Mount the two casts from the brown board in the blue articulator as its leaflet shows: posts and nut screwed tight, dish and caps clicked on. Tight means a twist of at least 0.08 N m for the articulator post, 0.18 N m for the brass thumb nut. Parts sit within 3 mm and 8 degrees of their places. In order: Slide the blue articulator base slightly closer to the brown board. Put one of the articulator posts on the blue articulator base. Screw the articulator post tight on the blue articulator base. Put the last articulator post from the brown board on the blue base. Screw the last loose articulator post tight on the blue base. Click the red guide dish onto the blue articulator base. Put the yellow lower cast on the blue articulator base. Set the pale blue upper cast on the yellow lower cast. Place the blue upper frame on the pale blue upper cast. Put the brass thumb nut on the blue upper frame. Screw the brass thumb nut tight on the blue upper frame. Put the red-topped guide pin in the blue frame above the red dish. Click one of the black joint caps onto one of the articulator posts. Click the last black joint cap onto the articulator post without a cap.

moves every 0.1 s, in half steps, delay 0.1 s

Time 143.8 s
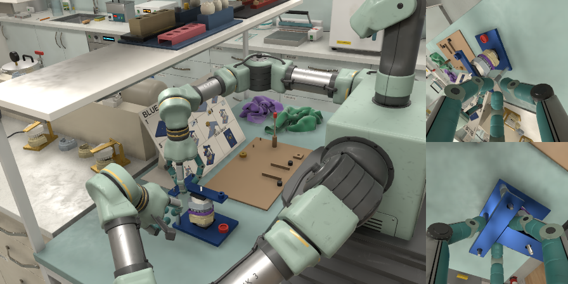C529 R467658479503600497583496445037t500474646i522514646m477514646e525593520 L462645430527575561470567432012t500514647i512493646m488493647e473640343

hold
Ri502501500
R504492499t500499500
R504476499t500498500i502500500m499501500
R507458504500496500500
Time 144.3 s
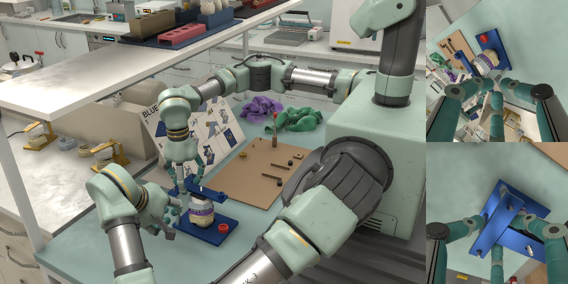C529 R467658479503600497583496445044t500471646i525516646m474515646e525593520 L461645430527575561470567432012t500514647i512493646m488493647e473640343

R520452528500486500500t500498500m499500500
R534458557501472501500m499500500
R547476582500462503500
R553490594500456503500
R556506597499454501500
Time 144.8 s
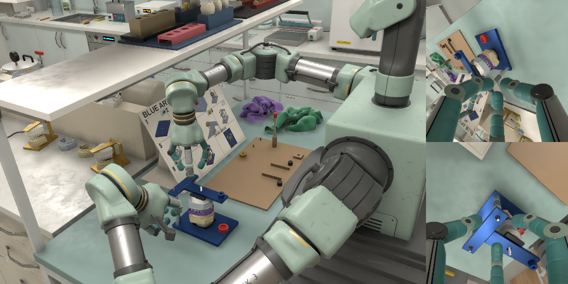C529 R473650489502600498591497460047t500468646i527516646m473516646e530586526 L461645430527575561470567432012t500514647i512493646m488493647e473640343

R554512595500452500500
R553518594500452500500
R553520594499452501500
R556522594499454501500
R556524594500454503500
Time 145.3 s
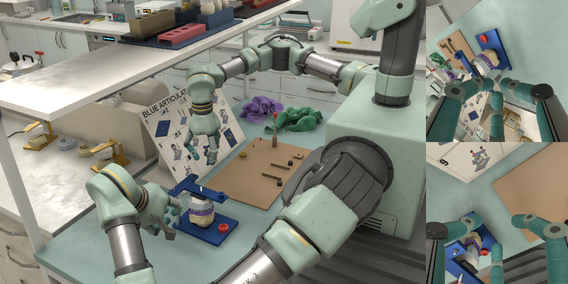C529 R484654510502600498600498495047t500468646i527516646m473516646e544586542 L461645430527575561470567432012t500514647i512493646m488493647e473640343

R556526594501454501500
R553530594501452501500
R554532592500452500500
R553534591500452500500
R553532591500454503500
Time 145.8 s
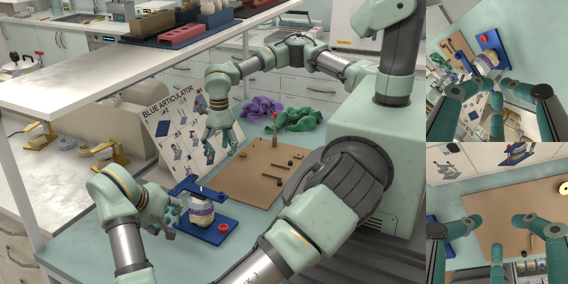C529 R494660529501600499596499528047t500468646i527516646m473516646e559588552 L462645430527575561470567432012t500514647i512493646m488493647e473640343

R553534591501454501500
R554532592501454501500
R554534590501452501500
R553534588500452503500
R550536585501454501500
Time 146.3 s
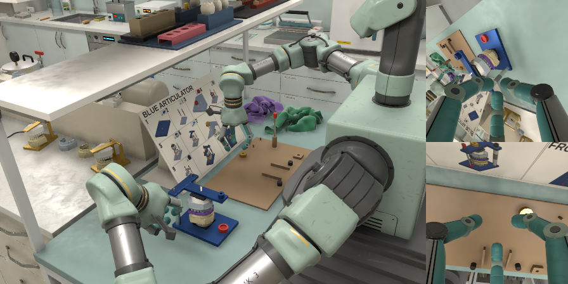C529 R506669551501600499578500563047t500468646i527516646m473516646e573591559 L462645430527575561470567432012t500514647i512493646m488493647e473640343

R539536565500466500500
R528536543500478500500
R513524518500490500500
R506510506
hold
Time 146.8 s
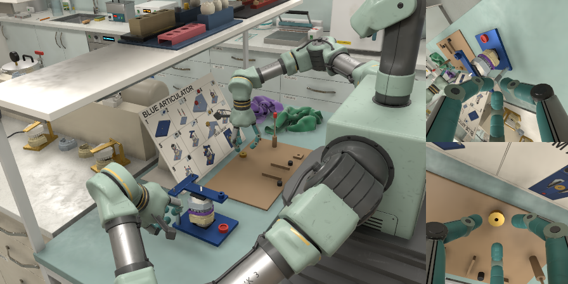C529 R513677563500600499564500577047t500468646i527516646m473516646e580595561 L462645430527575561469567432012t500514647i512493646m488493647e473640343

hold
hold
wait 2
R501508499t500501500i498499500m503498499
R501520499t500511497i486492495m515491495
R501532499t500502499i497498499m504498499
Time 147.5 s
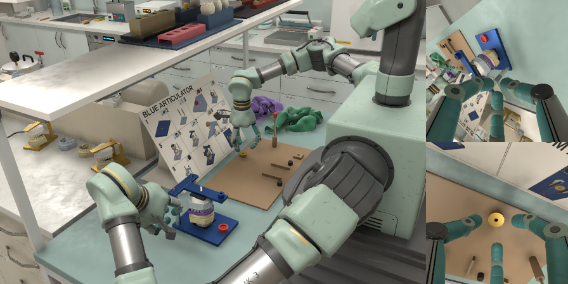C529 R513676563500600499563500577047t500468646i527516646m473516646e580595561 L462645430527575561469567432012t500514647i512493646m488493647e473640343

R501532499501500501500t500512496i486492494m514492494
R501528499t500496502i506503503m494504503
R503520497m493504503
R503512497
hold
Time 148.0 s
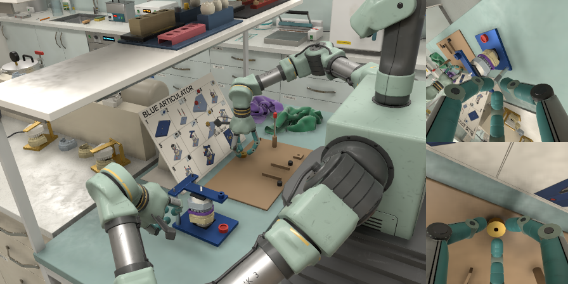C529 R513683563500600500563500577029t500475645i519511644m481511644e579599561 L462645430527575561470567432012t500514647i512493646m488493647e473640343

hold
hold
Rt500504500i496498500m503498500
Rt500510500m508495500
Rt500507500i496498500m504498500
Rt500505500i496498500m504498500
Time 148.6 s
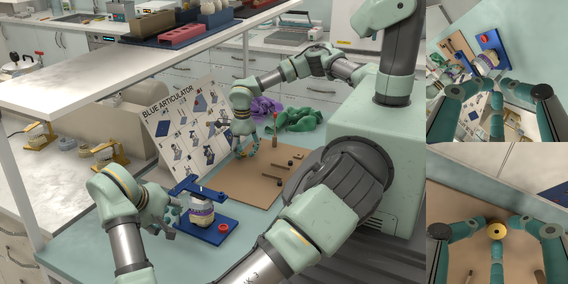C529 R513684563500600500563500577035t500475646i522513647m478513646e579599561 L462645430527575561470567432012t500514647i512493646m488493647e473640343

R503498500t500503500i496498500m503498500
Rt500501500i499499500m501499500
Rt500507497i491495496m509495496
Rt500513494i485491492m515491492
R501494499t500510496i487493494m513493494 L504500501
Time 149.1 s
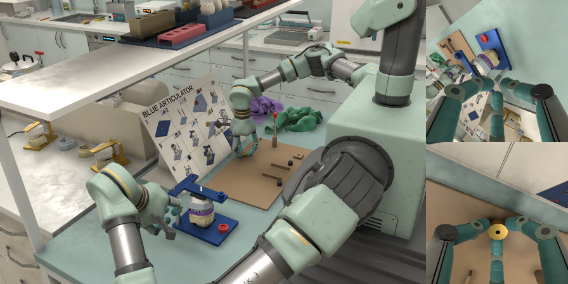C529 R513684563500600500563500577024t500481646i518510646m483510646e579599561 L462645430527575561470567432012t500514647i512493646m488493647e473640343

R501478496500498500500 L515512510
R497460489500496500500i488493494 L530526521
R489450463500484500500 L542540531
R479450433500472500500 L548546537
R470450406500460500500 L552548541
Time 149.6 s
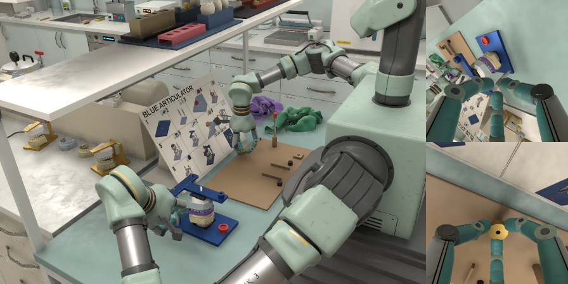C529 R512680561500600500561500579021t500482646i517510646m484509646e579596561 L465649434527575561470566432012t500514647i512493646m488493647e475643345

R465452394500456500500 L552550541
R461452387500454500500 L551550540
R463454385500454500500 L551550540
R463454385500454500500 L551548540
R463454385499454499500 L552550541500502500500
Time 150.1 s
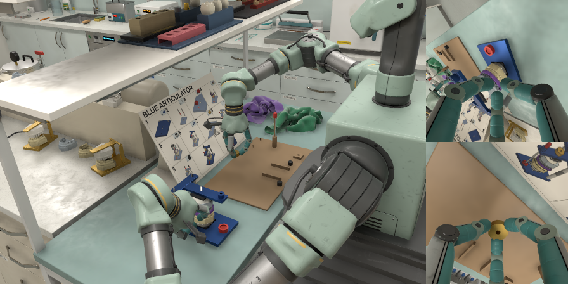C529 R504670539500600500532500595021t500482646i517510646m484509646e569590557 L476660443527575561469567432012t500514647i512493646m488493647e479653350

R463456385499454499500 L552550541
R461456387500454500500 L549550541
R460458385500454500500 L541548533
R458458387499454501500 L531546523
R457458385497454500500 L517542511
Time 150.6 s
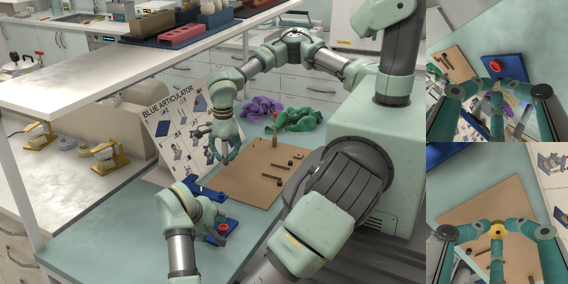C529 R496661516500600500501500600021t500482646i517510646m484509646e554583548 L486671451528575561469567432012t500514647i512493646m488493647e484662357

R458458387497454500500t500510496i487492494m513494494 L510536504
R458460387500452500500 L504524501
R457460388500454500500
R458462389500454500500t500509496i488492494m512494494
R460466396499458501500t500508496i489493494m510495495
